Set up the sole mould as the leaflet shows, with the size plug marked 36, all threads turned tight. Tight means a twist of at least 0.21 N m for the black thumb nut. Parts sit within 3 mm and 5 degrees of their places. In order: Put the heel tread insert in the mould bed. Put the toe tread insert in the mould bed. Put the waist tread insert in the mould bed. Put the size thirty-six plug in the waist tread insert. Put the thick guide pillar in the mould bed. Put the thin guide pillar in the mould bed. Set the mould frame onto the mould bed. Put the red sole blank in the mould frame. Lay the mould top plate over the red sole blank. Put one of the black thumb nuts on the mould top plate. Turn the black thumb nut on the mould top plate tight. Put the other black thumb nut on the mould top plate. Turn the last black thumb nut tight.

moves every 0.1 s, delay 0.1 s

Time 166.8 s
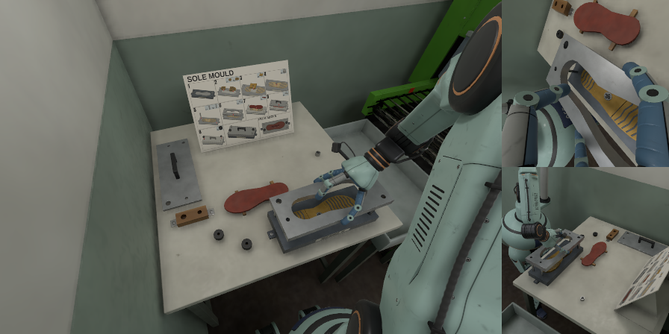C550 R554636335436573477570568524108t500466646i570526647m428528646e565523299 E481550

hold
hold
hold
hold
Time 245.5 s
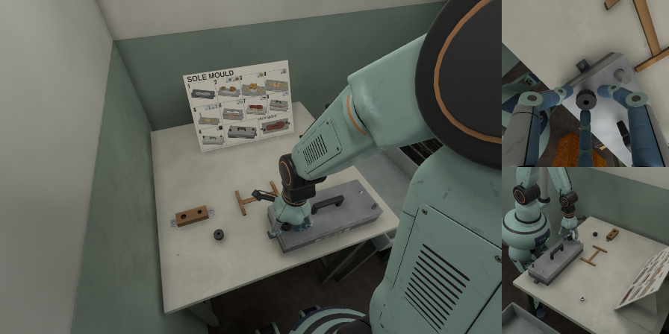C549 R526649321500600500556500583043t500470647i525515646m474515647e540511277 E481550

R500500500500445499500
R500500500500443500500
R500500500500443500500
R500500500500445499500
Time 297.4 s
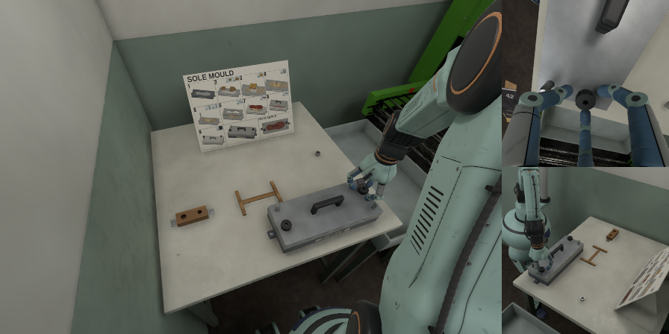C549 R591649351500600500484500599043t500470647i526515647m474515647e563522298 E481550

R500500500500501500500t500507500i495497500m505497500
R500500500500502500500t500513500i490494500m510494500
R500500500500503500500t500513500i489494500m510494500
R500500500500508500500t500504498i495497498m505497498
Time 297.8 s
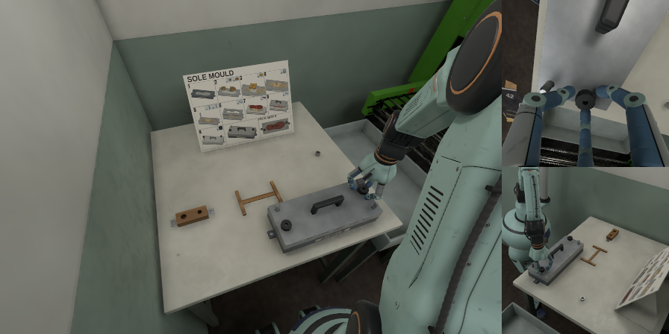C549 R591649351500600500486500599028t500479647i520511647m480512647e563522298 E481550

R500500500500528500500t500511494i486492492m515491492
R500500500500548501500t500520488i475486483m525485483
R500499500500556501500t500524486i470484479m529481479
R500499500500558500500t500524486m529481478
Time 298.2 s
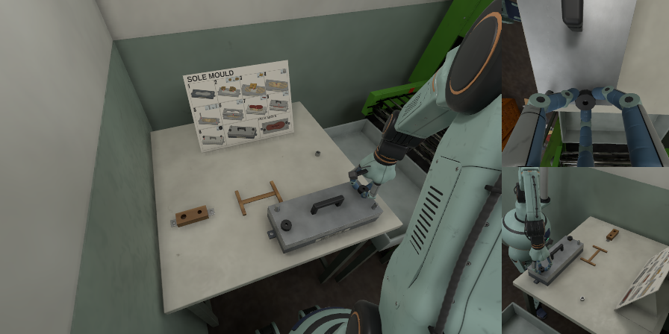C550 R591649351500600500535500594023t500481646i518509646m483511646e563522298 E481550

R500499500500558500500i469484479
R500499500501559500500
R500499499501559500500m528480479
R500499499500559501500
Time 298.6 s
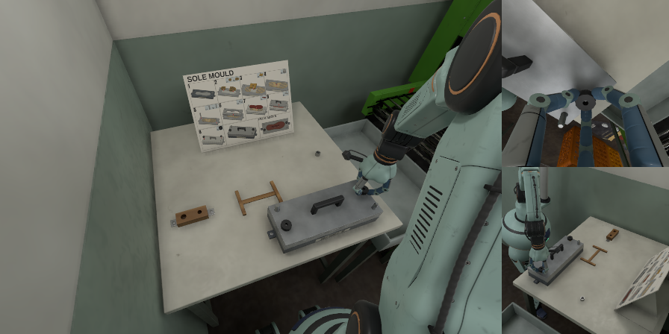C549 R591649351501600500595499532023t500482645i518509646m483511646e563522298 E481550

R500499499500558501500
R500499499500555500500
R500499499500534500500
hold
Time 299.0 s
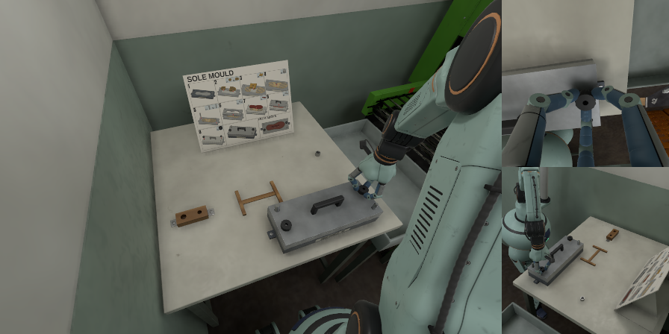C549 R591650351500600500589499454023t500482645i518509646m484511646e563522299 E481550

Ri469486479m527479479
R499498499500500500500
hold
hold
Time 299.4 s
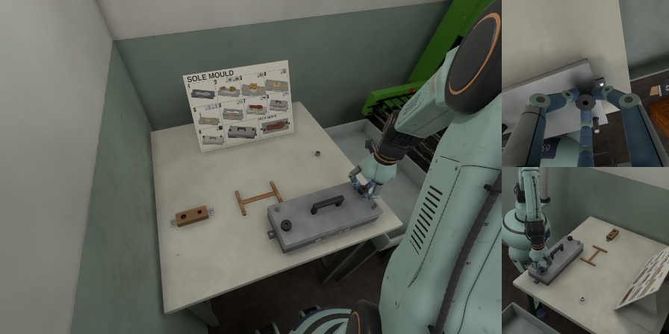C550 R591649351500600500586500449023t500482645i517510646m483511646e563522299 E481550

R500499499500515500500
R500499499500528500500
R499499499500520500500
R499499499500507500500
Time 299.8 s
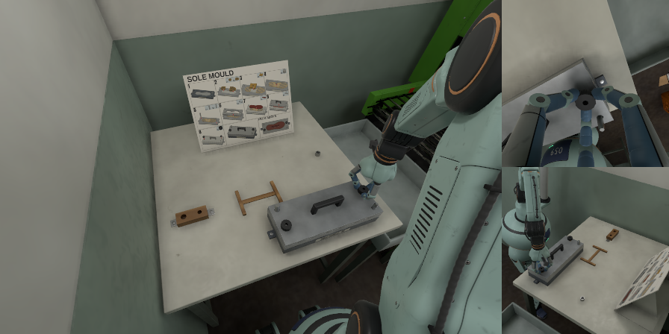C549 R591650351500600500571499430023t500481645i518509646m484512645e563522299 E481550

hold
Ri468486478m525477479
R500499499500503500500
R500499499501514500500
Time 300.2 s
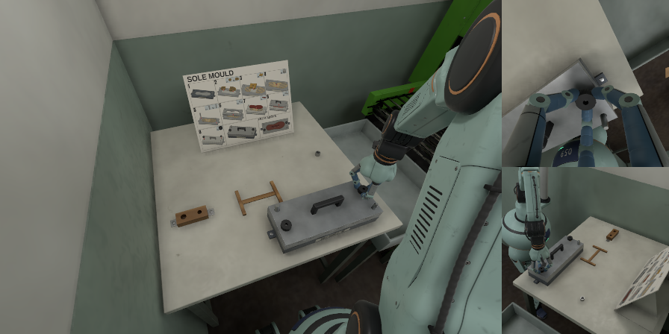C549 R591650351500600500569499428022t500481645i518509646m485512645e563522299 E481550

R500498499501524500500t500523487i468487478m524476479
R500498500500518501500
R500499500500507500500
R500499500500502500500i466489478m523475479
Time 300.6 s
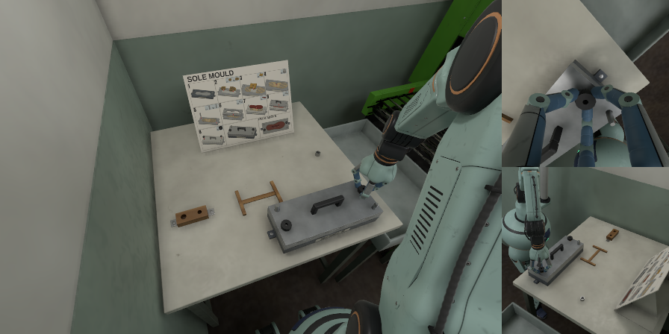C549 R591650351500600500551500414023t500481646i519508646m485512645e563522299 E481550

hold
Rm522474479
hold
hold
R500498500t501524487i466490478m522473479
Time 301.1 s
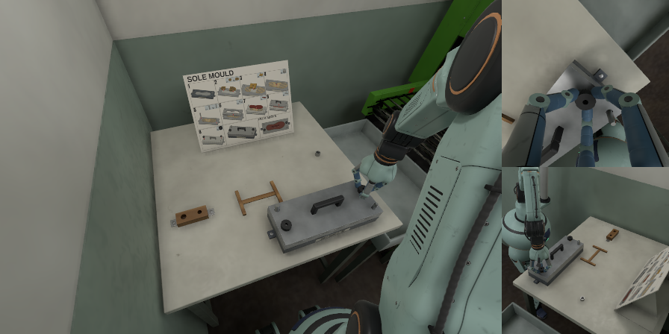C549 R591650351500600500551500414022t500481646i519508646m485512645e563522299 E481550

hold
hold
R500498500500507500500t501524486i466490478m521472479
R500498500500511500500
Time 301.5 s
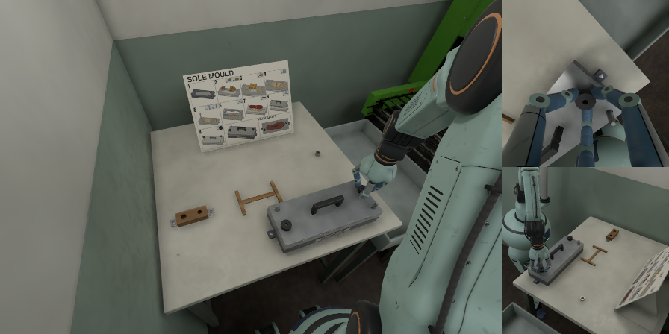C549 R591649351500600500548500412022t500481646i518509646m485512645e563522299 E481550

R500498500500509500500
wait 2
Rt501524487m521471479
hold
R500497500
hold
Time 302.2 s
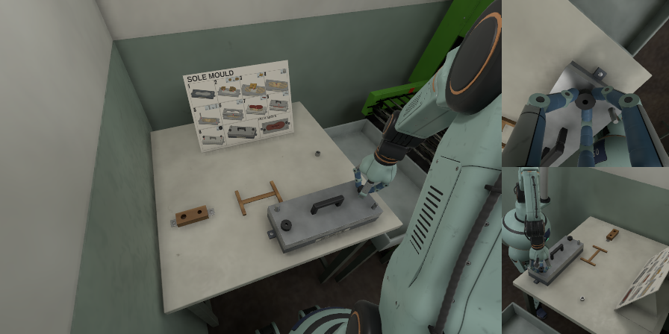C549 R591649351500600500542500409022t500480646i517509646m485511645e563522298 E481550

Rt501525486i468490479m520470478
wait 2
Rt501513494i483494492m512484491
Rt500501500i500499500m501500500
Rt500498500i502501500m498501500
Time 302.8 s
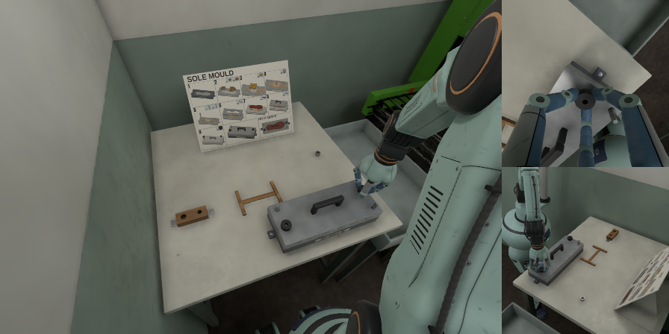C549 R591649351500600500542500409023t500480646i517510646m485511646e563522298 E481550

R500496500t500496500i503502500m496501500
R500488500t500494500i504503500m494501500
R500480500t500494500i505503500m493501500
R499477499m495501500
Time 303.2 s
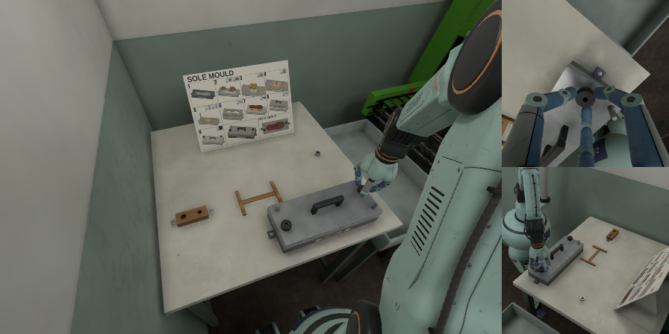C549 R591645351500600500541500409033t500474647i521512646m480513646e562520295 E481550

R499480499t500499500
R500488500
hold
hold
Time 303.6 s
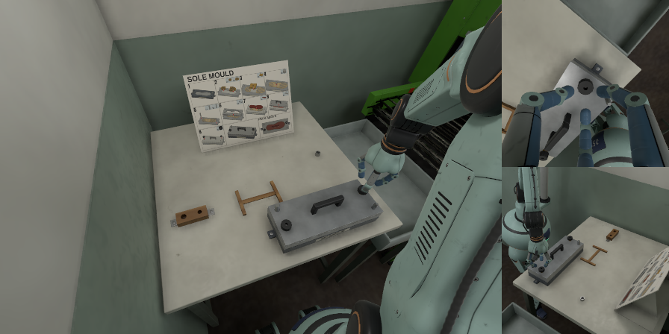C549 R591639351500600500541500409039t500472646i524514646m476514646e561518292 E481550

hold
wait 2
R500501500
R500502500
hold
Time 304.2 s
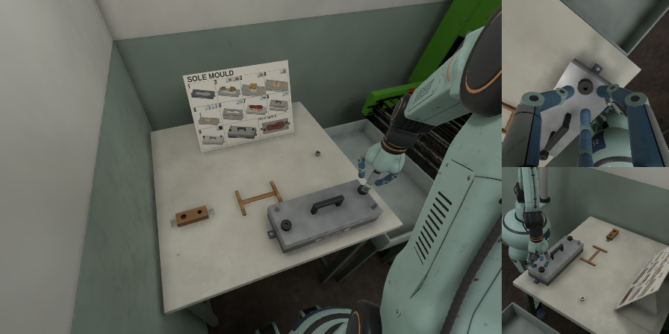C549 R591639351500600500541500409040t500472647i524514646m476514646e561518293 E481550

hold
hold
R500492500t500488500i510506500m490505500
R500483501501500499500t500485500i513507500m487507500
R501475503505500498500
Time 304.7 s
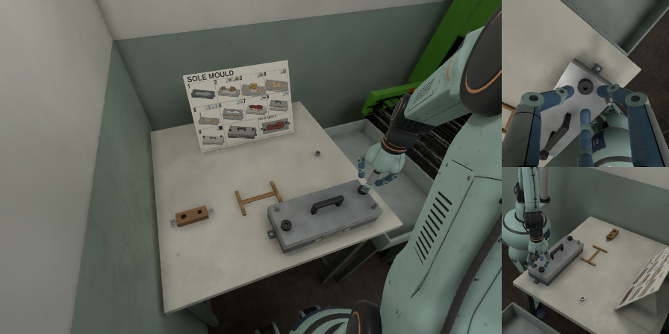C549 R591637351500600500541500409050t500466647i529517646m471516646e560517291 E481550

R502469507510500497500t500494500
R503469509513500496500
R504470511514500495500
R504471512515500495500
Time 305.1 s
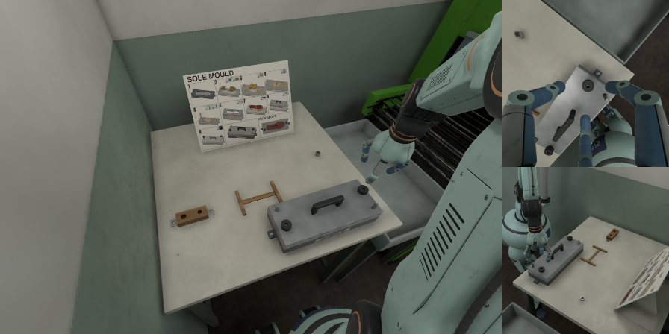C549 R592624355505599515541512410069t500457647i537521646m463521646e555512280 E481550

R504471511515500495500
R503477509512500496500
R502484507509500497500
R501491504
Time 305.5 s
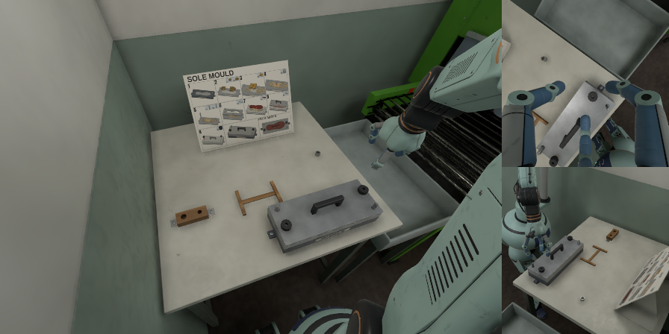C549 R594613360512593534543526413069t500457647i537521646m463521646e552509272 E481550

hold
hold
hold
hold
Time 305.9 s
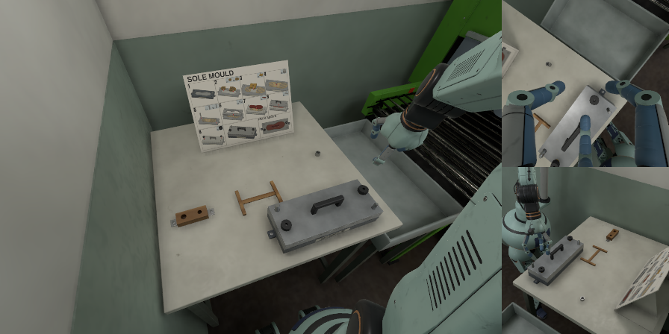C549 R594612361512592537543528414069t500457647i537521646m463521646e551509271 E481550

hold
hold
hold
hold
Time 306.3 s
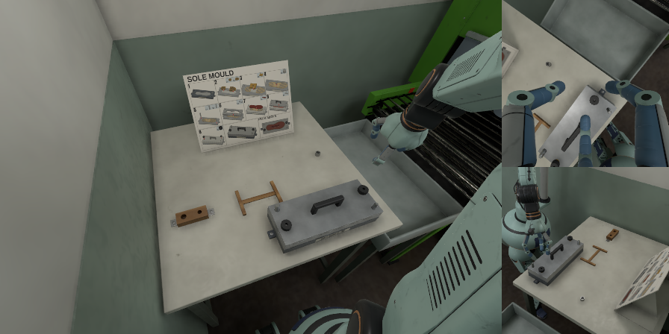C549 R594612361512592537543528414069t500457647i537521646m463521646e551509271 E481550

hold
hold
hold
hold
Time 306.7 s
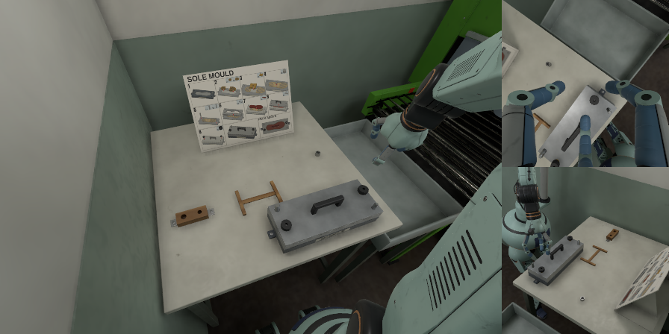C549 R594612361512592537543528414069t500457647i537521646m463521646e551509271 E481550

done
